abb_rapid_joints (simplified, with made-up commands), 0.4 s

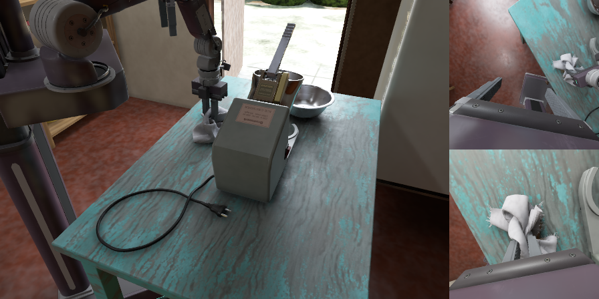R joints -28 68 88 -1 24 -10, 426 3 28, 0 0 -100, 62 -79 0, 18. L joints 13 16 118 0 46 -13, 368 258 284, 0 0 -100, 0 -100 0, 110. Torso joints 712. Camera 95 -936 611, 31 75 -58, 92 -38 0
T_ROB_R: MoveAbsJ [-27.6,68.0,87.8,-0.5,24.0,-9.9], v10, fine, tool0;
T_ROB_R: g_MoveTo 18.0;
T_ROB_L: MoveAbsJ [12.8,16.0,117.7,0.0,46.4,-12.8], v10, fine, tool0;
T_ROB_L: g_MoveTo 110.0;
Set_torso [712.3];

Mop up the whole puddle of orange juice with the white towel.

T_ROB_R: MoveAbsJ [-27.7,68.2,88.2,-0.2,23.6,-10.1], v10, fine, tool0;
T_ROB_R: g_MoveTo 9.5;
T_ROB_L: MoveAbsJ [12.8,16.1,117.5,0.0,46.5,-12.8], v10, fine, tool0;
